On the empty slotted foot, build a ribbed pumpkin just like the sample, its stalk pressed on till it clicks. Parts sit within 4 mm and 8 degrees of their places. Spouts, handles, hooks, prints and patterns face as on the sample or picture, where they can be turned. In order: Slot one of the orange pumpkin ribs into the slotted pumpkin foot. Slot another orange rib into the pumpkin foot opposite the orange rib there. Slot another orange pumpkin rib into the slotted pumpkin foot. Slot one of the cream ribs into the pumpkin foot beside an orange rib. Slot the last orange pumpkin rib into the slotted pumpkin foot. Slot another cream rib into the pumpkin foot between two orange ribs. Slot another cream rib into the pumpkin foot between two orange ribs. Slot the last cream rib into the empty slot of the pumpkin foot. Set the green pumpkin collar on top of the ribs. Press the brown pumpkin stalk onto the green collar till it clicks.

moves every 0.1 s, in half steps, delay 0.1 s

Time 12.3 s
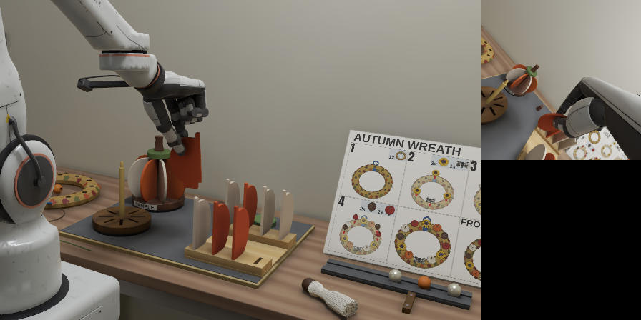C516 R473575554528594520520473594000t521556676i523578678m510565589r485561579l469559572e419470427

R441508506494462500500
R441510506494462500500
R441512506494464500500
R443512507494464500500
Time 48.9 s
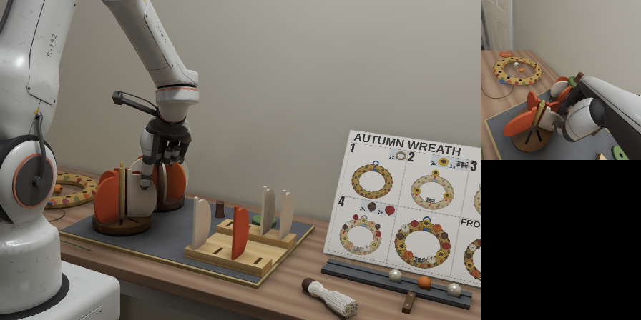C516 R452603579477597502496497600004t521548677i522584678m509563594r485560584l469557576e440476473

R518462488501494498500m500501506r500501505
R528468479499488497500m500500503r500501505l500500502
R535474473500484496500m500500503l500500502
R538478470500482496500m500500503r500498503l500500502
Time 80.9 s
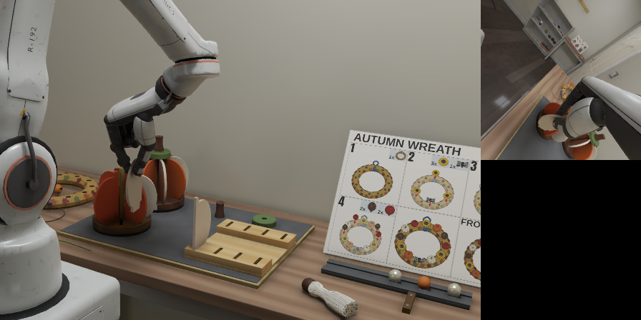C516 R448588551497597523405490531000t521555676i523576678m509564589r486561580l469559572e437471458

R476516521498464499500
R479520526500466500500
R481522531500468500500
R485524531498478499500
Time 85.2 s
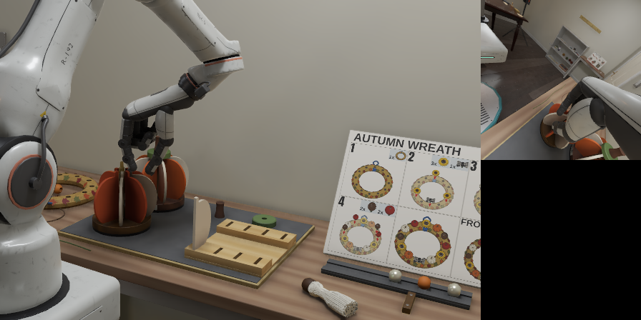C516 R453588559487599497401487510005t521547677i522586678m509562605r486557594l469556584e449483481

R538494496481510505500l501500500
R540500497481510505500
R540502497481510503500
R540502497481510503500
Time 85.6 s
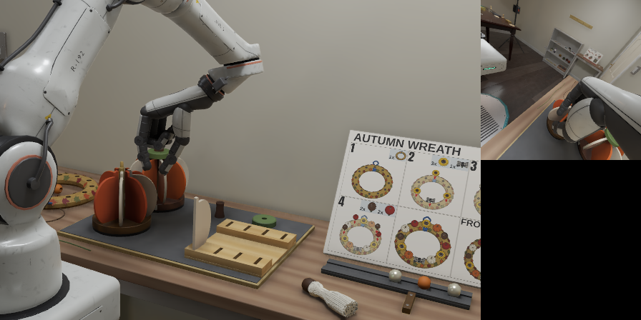C516 R462588558482597484403486519005t521547677i522586678m509562606r486557594l470555585e455488487

R540504497481510503500
R541508495481510503500
R541510495482510501500
R541510495482510501500
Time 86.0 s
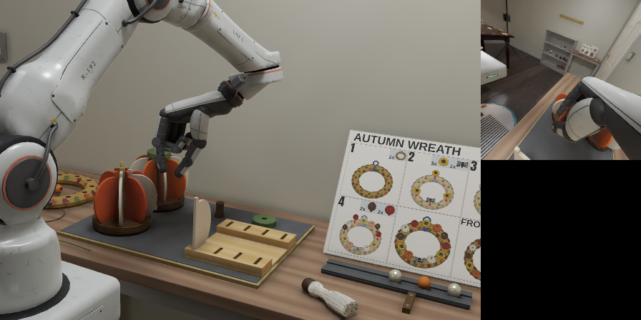C516 R470589557479594472405487528005t521547677i522586678m509562606r486557594l470555585e461495491

R542512493482512501500
R542514493483512500500
R542512493483512500500
R544512492483512500500
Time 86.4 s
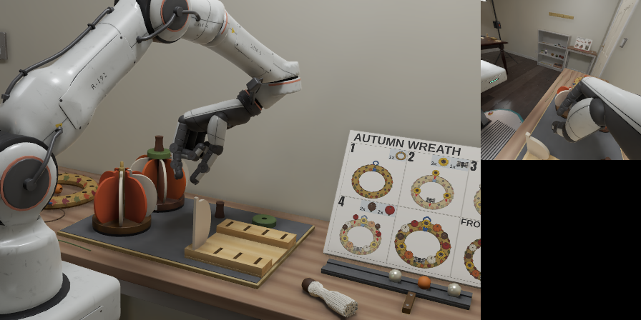C516 R479591556475589462408490538005t521547677i522586678m509562606r486557594l470555585e468503495

R552518489481514499500
R555520486479516498500
R543520485482512497500
R522516487490508498500
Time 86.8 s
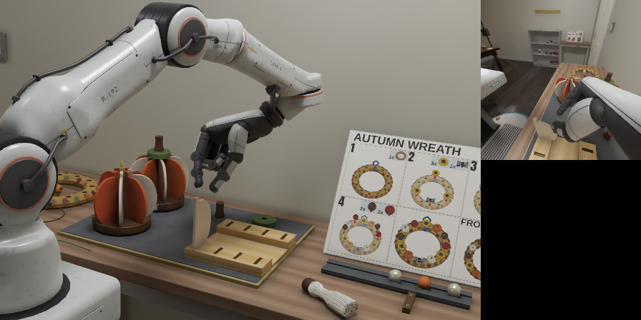C516 R491595553471583452413497549005t521547677i522586678m509562606r486557594l470555585e475512497

R507508492
hold
hold
hold
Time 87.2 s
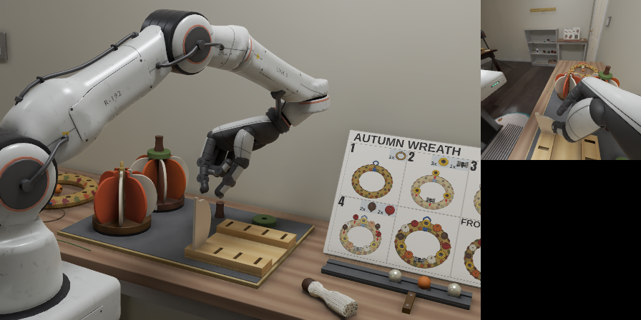C516 R493597552470581450414499551005t521547677i522586678m509562606r486557594l470555585e478515498

hold
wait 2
R495510491499500497500
R492522484
R489530480
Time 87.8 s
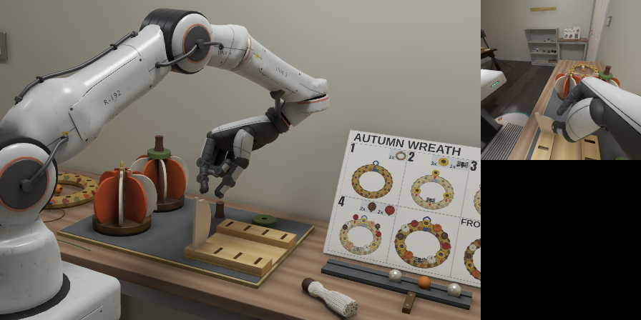C516 R492598552471581450414500551005t521547677i522586678m509562606r486557594l470555585e477514497

R489530480t500503500i500499500
R492522484t500505500i500496500
R494512489
R496506494t500505500i500496500
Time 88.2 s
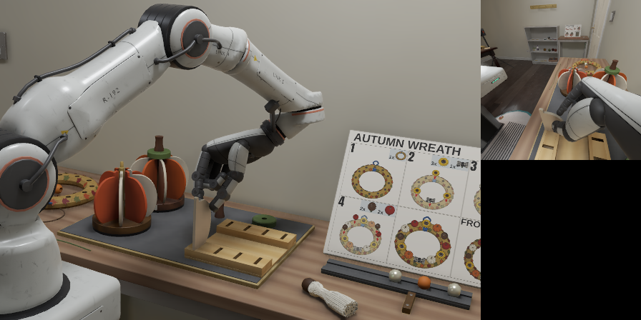C516 R490604548471581450414501551002t521550677i522584678m509562606r486557594l470555585e477513496

R497502497t500504500i500496500
Rt500504500i500496500
Rt500504500i500496500
Rt500503499i500498499
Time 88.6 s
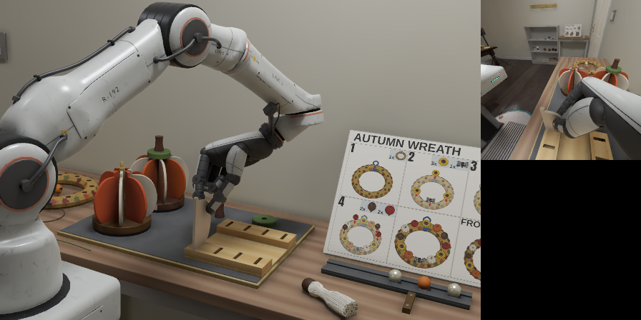C516 R490605547471581450414501551000t521554677i523580678m509562606r486557594l470555585e477512496

Rt501508497i501492497m500500497r500500497l500501498
Rt501513495i502487495m500499495r500500496l501500496
Rt501514495i502486495r500500496l501501496
R499496497m500500495r500500496l501501496
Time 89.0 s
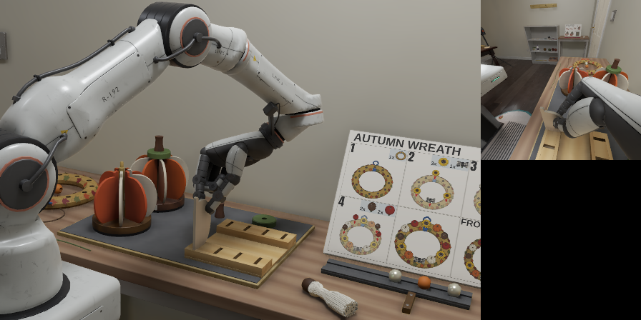C516 R490605547471582450414501551000t521556676i523579678m509562602r486557591l470556582e477512496

R499486497m500500495r500500496l501501496
R499474497r500500496
R498466499500498500500m500500496r500501496l500501497
R494462500500494500500m500500496r500501496l500501497
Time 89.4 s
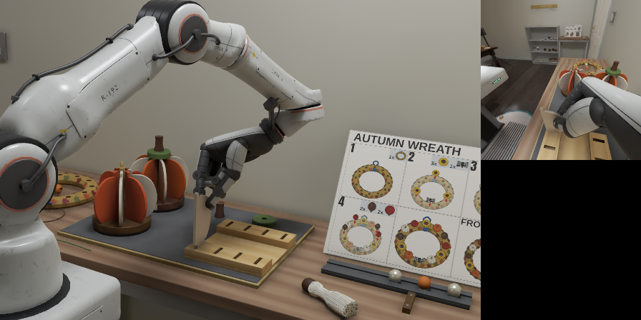C516 R490601547471582450414501551000t521557676i523579678m509562597r486557586l470557577e476511496

R477452504503484499500
R461446506504472495500t502513496m500500496r499501496l500501497
R449448509504466495500
R445454508505462498500m500501497r499501497
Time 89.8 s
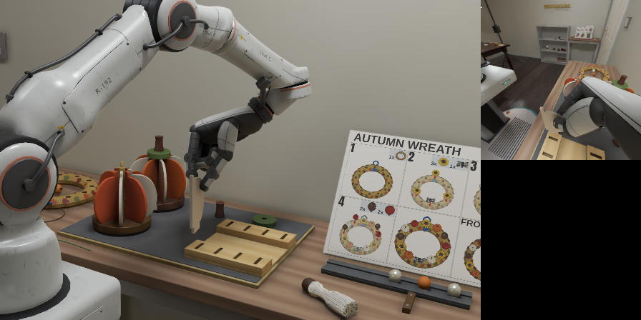C516 R485591548481584449407502537000t521556676i523579678m509562592r486558582l470558574e471506496

R443460507505462498500m500501497r500502498l500501499
R439462507505462498500
R439466507503462499500
R439466507503462499500
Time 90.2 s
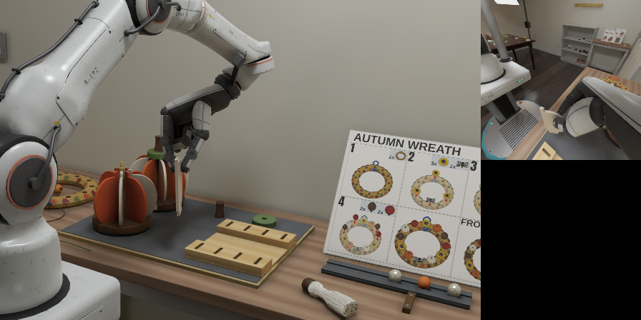C516 R473583550498586449400503509000t521557676i523579678m510563589r486560580l469560572e460500498

R438468509504462500500
R436470509504464502500
R436472509504464502500
R436474509504462502500
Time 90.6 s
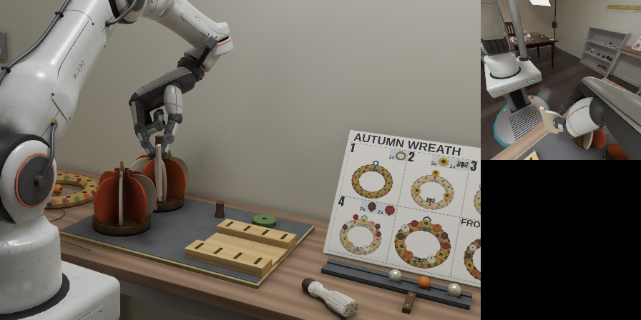C516 R461576552512588454402504480000t521557676i523579678m510563589r486560580l469560572e450496499

R436476509504464502500
R436478509504464502500
R438482509504464502500
R438484509504462502500
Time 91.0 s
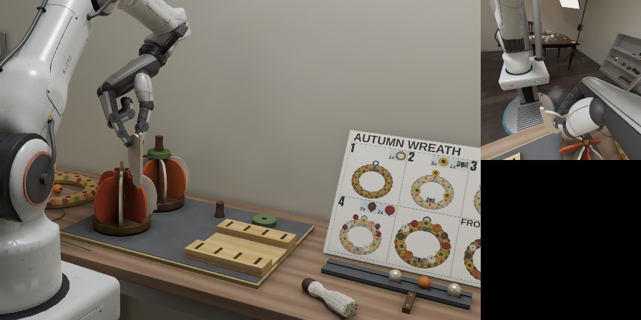C516 R447572555524590462412504453000t521557676i523579678m510563589r486560580l469560572e439494500

R437486511504464500500
R437490511504464500500
R439494512502462501500
R442500515502462501500
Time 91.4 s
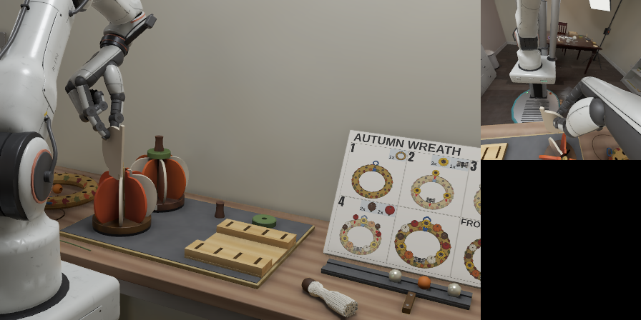C516 R434569558533591474429506430000t521557676i523579678m510563589r486560580l469560572e430493500

R444506516501462498500
R446510517499462497500
R449518518500462496500
R458524519500464496500
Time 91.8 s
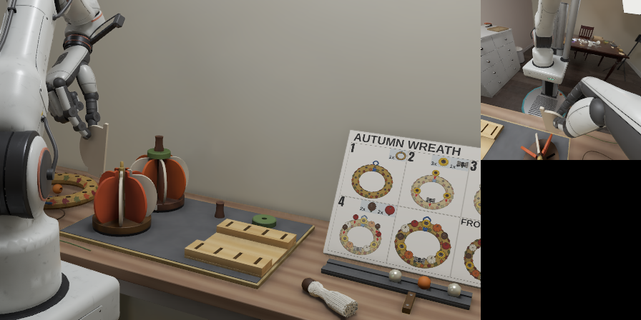C516 R422571563541590484452507413000t521557676i523579678m510563589r486560580l469560572e420495503

R470524516498470495500
R482522512498478495500
R485522509498482495500
R485520509498482495500
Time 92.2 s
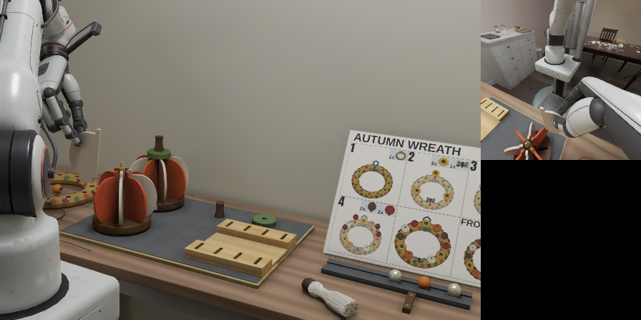C516 R416577567547588492471506404000t521557676i523579678m510563589r486560580l469560572e412500506

R492524510498482495500
R495528511498482495500
R497532512496482494500
R497534512497480492500
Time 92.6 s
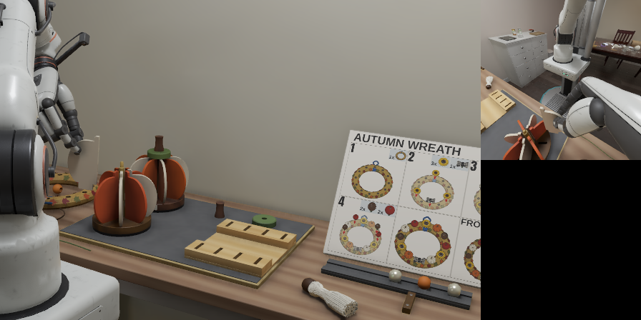C516 R415583571551586496485505401000t521557676i523579678m510563589r486560580l469560572e408504509

R509548515495478491500
R522560515494476489500
R528554511495484491500
R526534506499492497500
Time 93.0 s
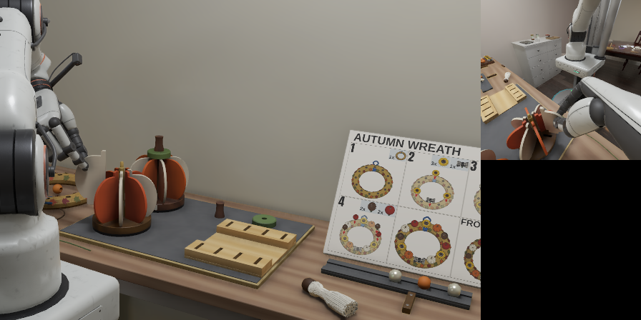C516 R418594574558582500501500400000t521557676i523579678m510563589r486560580l469560572e404511513

R516514502
hold
hold
R502496496
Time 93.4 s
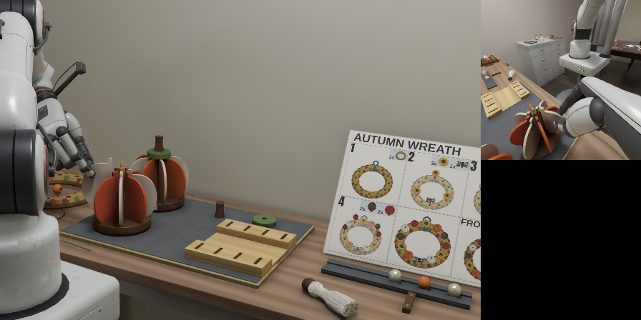C516 R420598575558581501503500400000t521557676i523579678m510563589r486560580l469560572e405513514

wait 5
R502498496
hold
hold
R507504499499500497500
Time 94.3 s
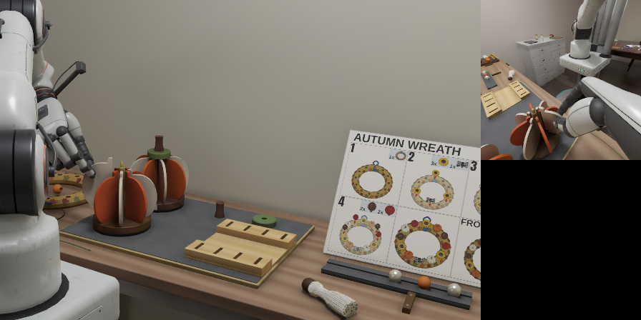C516 R421598575558582501503500400000t521557676i523579678m510563589r486560580l469560572e405513514

R513508501
R511510500
R507508499
R503510497
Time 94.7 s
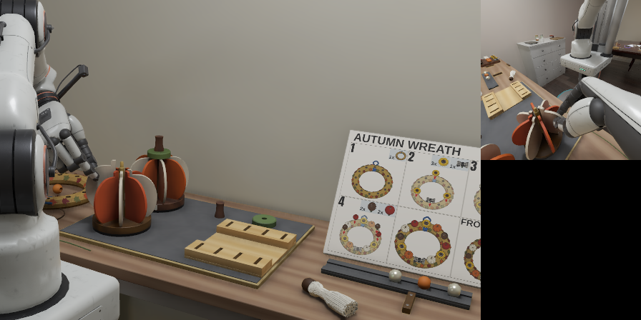C516 R422599576559581501503499400000t521557676i523579678m510563589r486560580l469560572e405514515

R501512498
R501516498
R501518498
R502514496
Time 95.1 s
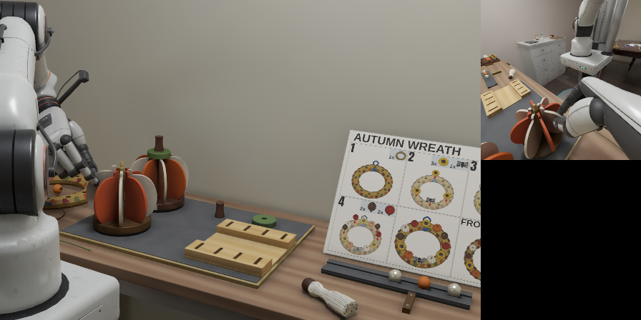C516 R423603576559581501503499400000t521557676i523579678m510563589r486560580l469560572e405516516

R502508496
R499504497
hold
hold
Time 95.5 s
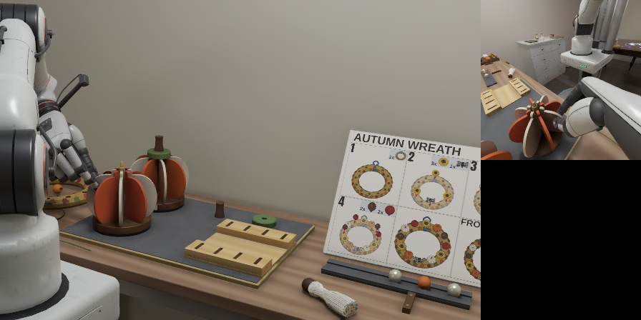C516 R422605576559581501503499400000t521557676i523579678m510563589r486560580l469560572e405517516

hold
R502498496t501507498i501493498
Rt499500500i500499500
Rt500499500i500501500
Rt500498500i500502500
Ri500502500
Rt500498500i499503500
Rt500495500i499505500m500499506r500500504l501497503
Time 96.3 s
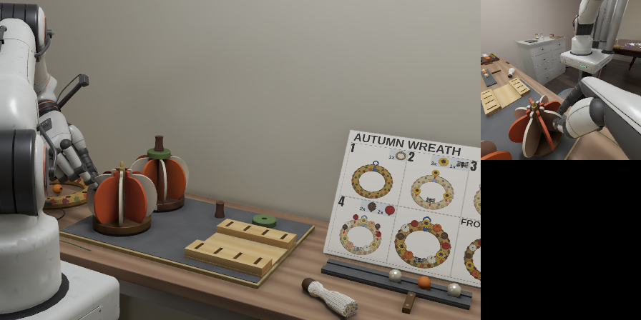C516 R422605576559581501503499400000t521554676i523581678m510563589r486560580l469560572e405517516

R501496498t500495500i499504500r500498505l500498504
R494488498t500496500i500502500m499499511r500496506l501497508
R488478497r500498507l500500505
R486470497502502501500m499501506l501499503
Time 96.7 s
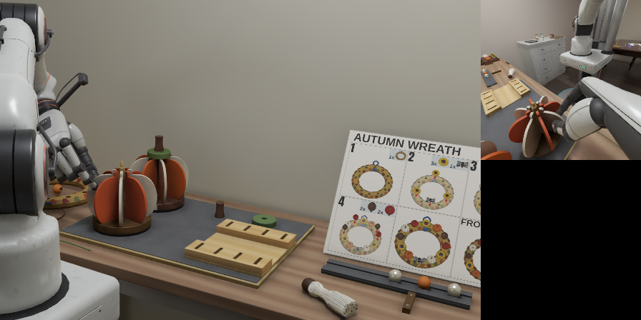C516 R422604576559581501503499400004t521549677i522585678m509562598r486557586l469556578e405516516

R490468498504506502500t500497500i499502500m500500503r500500506l500500502
R501462498509516504500t500492500i499507500m500500503r500500503l500500502
R513456499516524504500t500487500i499513500m500500503r500500503l500500502
R523454501517530505500t500483500i499517500m500500503r500500502l501500502
